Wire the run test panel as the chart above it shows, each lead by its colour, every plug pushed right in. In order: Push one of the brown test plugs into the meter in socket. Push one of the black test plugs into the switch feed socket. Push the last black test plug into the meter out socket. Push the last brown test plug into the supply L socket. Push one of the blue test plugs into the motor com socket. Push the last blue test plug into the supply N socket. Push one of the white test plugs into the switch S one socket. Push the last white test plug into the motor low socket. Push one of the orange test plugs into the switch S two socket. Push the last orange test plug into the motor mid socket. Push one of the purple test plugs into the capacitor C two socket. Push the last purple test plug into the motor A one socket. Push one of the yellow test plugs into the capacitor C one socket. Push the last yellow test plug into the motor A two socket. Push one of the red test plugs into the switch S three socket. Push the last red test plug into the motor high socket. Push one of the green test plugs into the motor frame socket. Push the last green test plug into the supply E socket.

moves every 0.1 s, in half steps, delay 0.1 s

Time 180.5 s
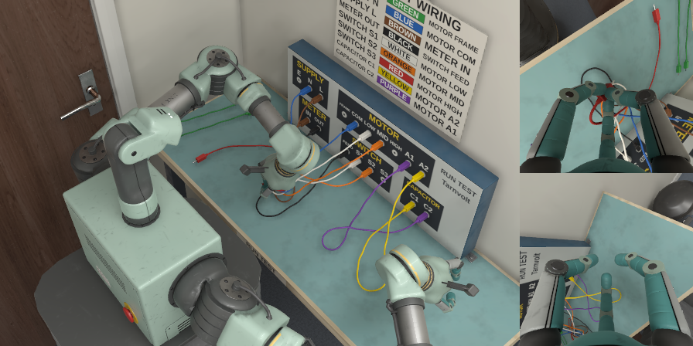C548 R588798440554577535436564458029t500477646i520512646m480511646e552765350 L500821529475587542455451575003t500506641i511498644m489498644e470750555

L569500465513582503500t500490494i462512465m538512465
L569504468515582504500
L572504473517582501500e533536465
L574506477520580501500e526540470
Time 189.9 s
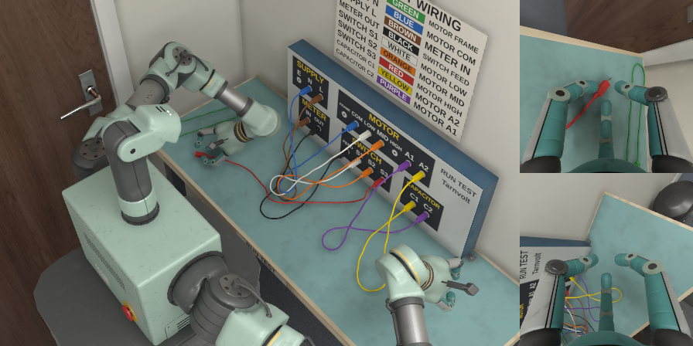C548 R588798440554576535436564458029t500477646i520512646m480511646e552765350 L451842581427565522437424519029t500523646i520489646m481489646e438761573

L494508501t500492500i494503500m506504500
L496504499t500492497i491504496m509504496
Lt500482491i477512487m523512487
L497504500t500473483i467518474m533518474
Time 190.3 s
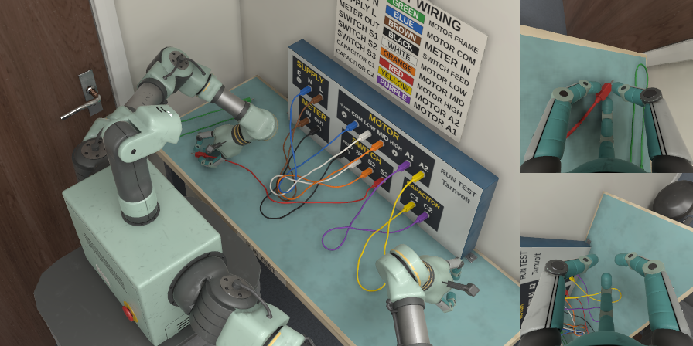C548 R588798440554577535436564458029t500477646i520512646m480511646e552765350 L450844581427565522438424519013t500515645i513493644m487494644e437763573

Lt500476484i468517473m532517473
Lt500482489i468514474m532514474
Lt500483489
Li468513474
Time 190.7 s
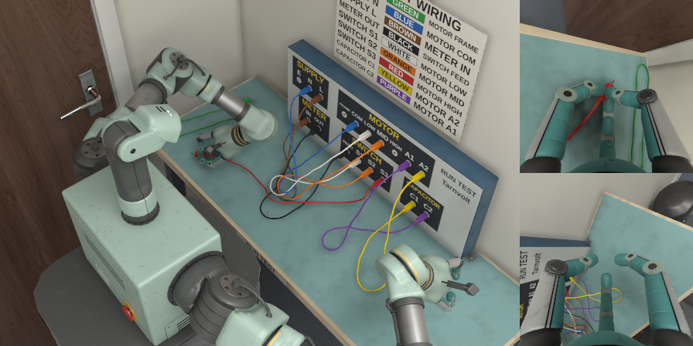C548 R588798440554577535436564458029t500477646i520512646m480511646e552765350 L450845581427565522438424519003t500506641i511498643m489498643e437763573

Lm532513473
hold
hold
L500476497
L509450492i467513473m533512473
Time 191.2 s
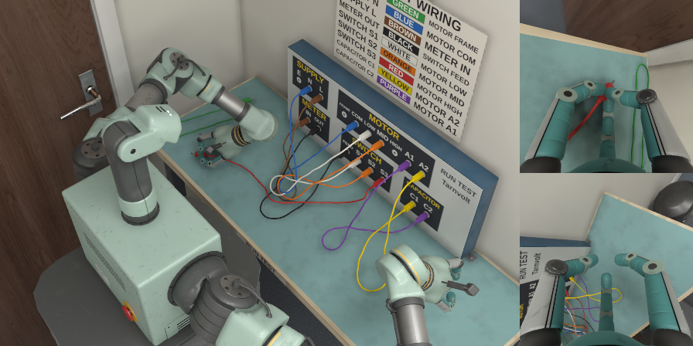C548 R588798440554577535436564458029t500477646i520512646m480511646e552765350 L450844581427565522438424519003t500506641i511498643m489498643e438762573

L533420475500506497500
L559404455498514493500
L584400436494534488500
L598406425491550483500t500485490i466512472m533513472
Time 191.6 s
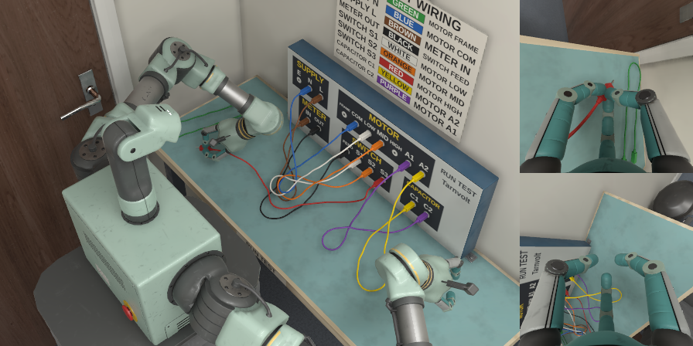C548 R588798440554577535436564458029t500477646i520512646m480511646e552765350 L458832576431568526437426524003t500505641i511497643m489497643e442751572

L602420423488564480500e538448481
L601432424486572479500e534470483
L596442428485576480500
L593448431485576483500m534512472
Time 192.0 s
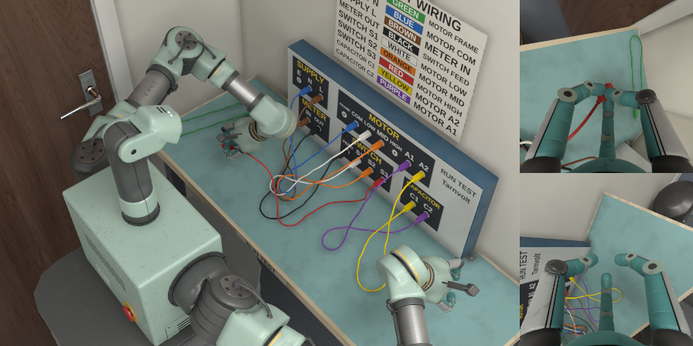C548 R588798440554577535436564458029t500477646i520512646m480511646e552765350 L475820564452576543443436551003t500505641i511497643m489497643e447744569

L591452434484578488500
L591456437486578492500
L590460438491578495500
L590462438495578496500e543522478
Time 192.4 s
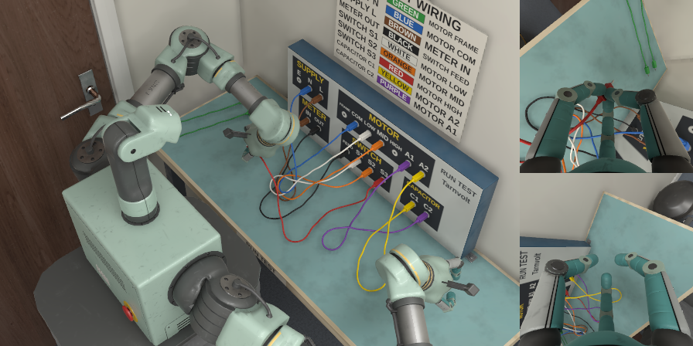C548 R588798440554577535436564458029t500477646i520512646m480511646e552765350 L491814555477582552467443575003t500505641i511497643m489497643e453743566

L588464440501580498500t500486491i465512471m535512471
L590464441506580499500
L592468442511580499500
L593468444517578498500t500487491i465512470m535512470
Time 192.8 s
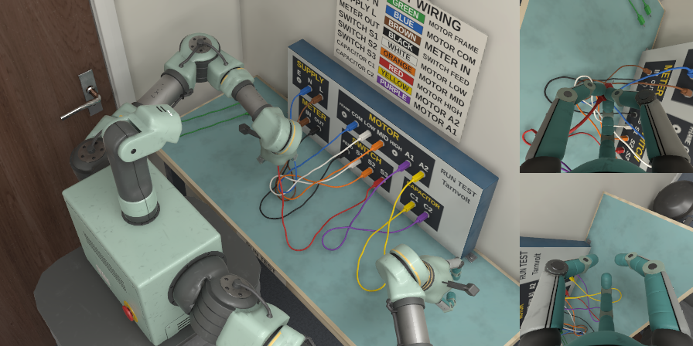C548 R588798440554577535436564458029t500477646i520512646m480511646e552765350 L506808545501581558502442581003t500505641i511497643m489497643e459746563

L594472442519576495500e545532469
Re503498505 L597472442523576493500t500487492e540544473
Re503496502 L602474443526574487500e533568475
L606472444528574484500t500488492i464512470
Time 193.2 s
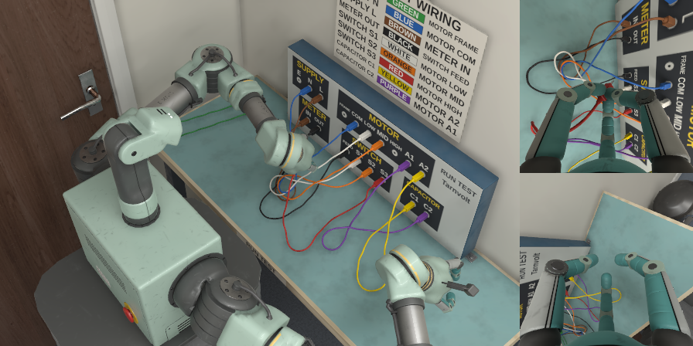C548 R588798440554577535436564458029t500477646i520512646m480511646e552765350 L523804536529574561532433567003t500505641i511497643m489497643e466752558

L615474445526572480500
L625478448525568479500i464512469m536512469
L639482457521554481500
L643486471514538486500e536566452
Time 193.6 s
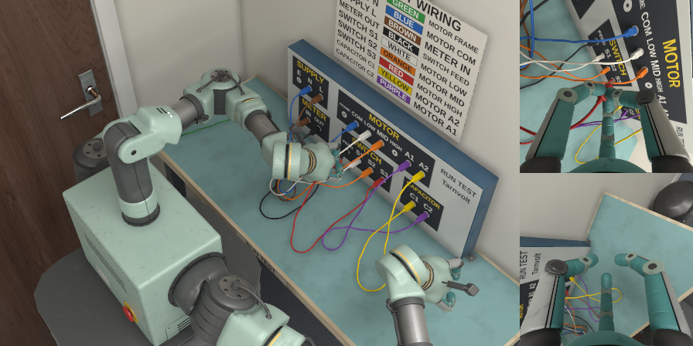C548 R588798440554577535436564458029t500477646i520512646m480511646e552764350 L543801528557562554545422543003t500505641i511497643m489497643e470768554

L630492491t500489493
L605498509
L566500517501504496500
L534500515i463512468m536512468
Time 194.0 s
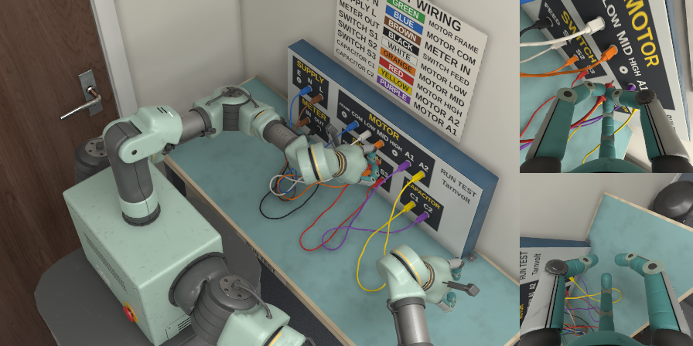C548 R588798440554577535436564458029t500477646i520512646m480511646e552764350 L562800527563559551546419536003t500505641i511497643m489497643e475772547

hold
hold
Lt500490494
Lm537511468
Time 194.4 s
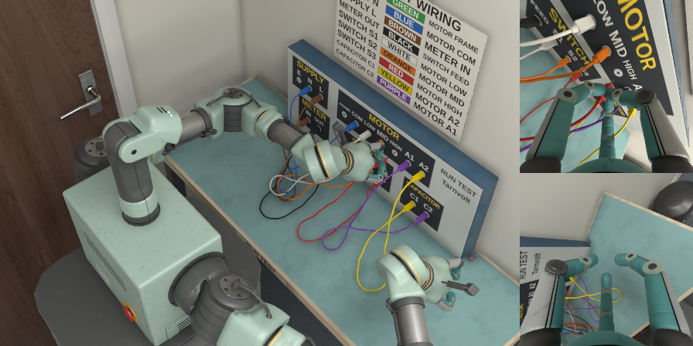C548 R588798440554577535436564458029t500477646i520512646m480511646e552764350 L564800528564558551545418536003t500505641i511497643m489497643e476772547

hold
hold
Li463511467
Lm537511467
hold
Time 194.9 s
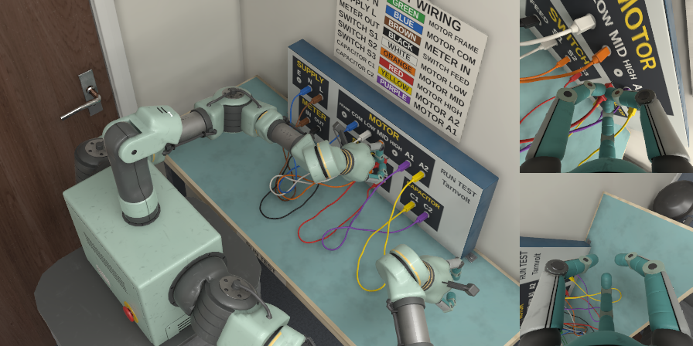C548 R588798440554577535436564458029t500477646i520512646m480511646e552764350 L564800528564558550545418536003t500505641i511497643m489497643e476772547

Lt500491494
Lm537511468
Lt500491495
hold
Lm537511467
L502498507501502498500t500491495i462511467
L509498515504502495500
L515498520
L516498518t500492495
